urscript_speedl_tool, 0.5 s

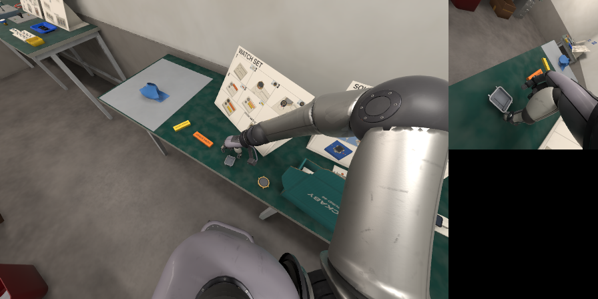R 28 546 312, 0 100 0, -92 0 39, 37, tips 13 5 105, 13 74 106, 5 37 63, -8 34 55. Base. Head 18 59. Camera 598, 0 85 52, 100 0 0

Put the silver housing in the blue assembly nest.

speedl(in_tool([0.021, -0.001, 0.064, 0.00, -0.01, -0.01]), a=5)
rq_move(136)
set_thumb([0.000, 0.000, 0.000])
set_index([0.000, 0.000, 0.000])
set_middle([0.000, 0.000, 0.000])
set_ring([0.000, 0.000, 0.000])
set_base([0.000, 0.000, 0.000])
set_head([0.00, 0.00])
